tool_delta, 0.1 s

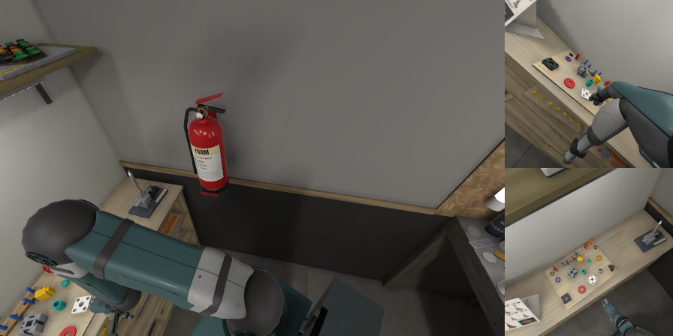R -469 864 199, -5 100 1, -98 -5 18, 96, tips 15 -12 123, 21 106 124, 4 106 125. Base. Head -55 44. Camera 1016, 0 69 72, 100 0 0

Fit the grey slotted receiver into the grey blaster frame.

R501500500t500500500i500500500 B503500500
